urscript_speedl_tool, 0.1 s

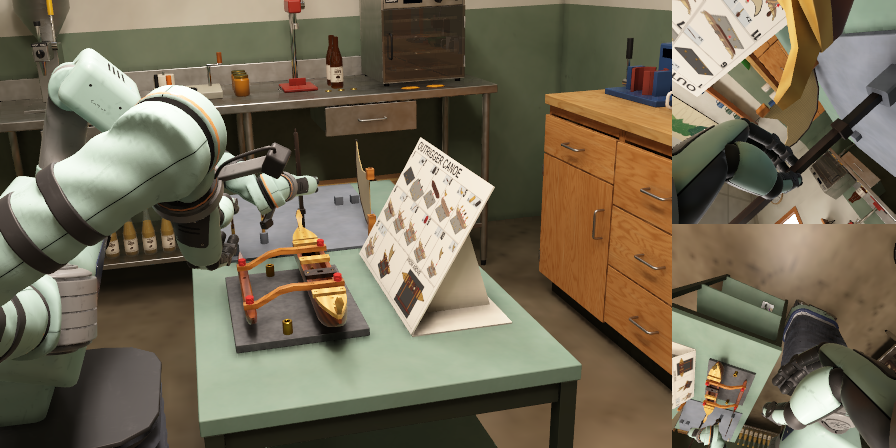R -123 244 732, 16 15 98, -27 96 -11, 20, tips 13 23 105, 20 56 106, 5 56 105. L -104 461 1667, -20 11 97, -98 -1 -20, 5, tips 13 -30 104, 20 -48 105, 5 -47 105. Base. Camera 626, -1 32 95, 100 5 0

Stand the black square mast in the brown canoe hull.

speedl(in_tool([0.000, 0.000, 0.000, 0.00, 0.00, 0.00]), a=5) # right
rq_move(192) # right
set_thumb([0.000, 0.000, 0.000]) # right
set_index([0.000, 0.000, 0.000]) # right
set_middle([0.000, 0.000, 0.000]) # right
speedl(in_tool([-0.049, 0.000, -0.002, 0.00, 0.00, 0.00]), a=5) # left
rq_move(255) # left
set_thumb([0.000, 0.000, 0.000]) # left
set_index([0.000, 0.000, 0.000]) # left
set_middle([0.000, 0.000, 0.000]) # left
set_base([0.000, 0.000, 0.00])
